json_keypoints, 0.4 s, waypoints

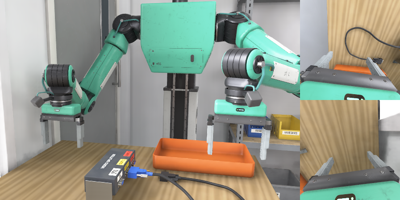R 581 -289 72, 0 0 -100, 0 -100 0, 110. L 655 226 121, 0 0 -100, 0 -100 0, 110. Camera 1280 162 343, -96 -23 -17, -24 97 1
{"right": {"points": [581.5, -288.7, 192.4, 581.3, -223.7, 72.4, 581.1, -353.7, 72.4]}, "left": {"points": [655.6, 226.3, 241.0, 655.3, 161.2, 121.1, 655.4, 291.2, 121.0]}}

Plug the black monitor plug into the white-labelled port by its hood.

{"right": {"points": [581.4, -288.8, 186.4, 581.3, -223.7, 66.4, 581.2, -353.7, 66.4]}, "left": {"points": [655.7, 226.2, 234.9, 655.5, 161.2, 114.9, 655.5, 291.2, 114.9]}}
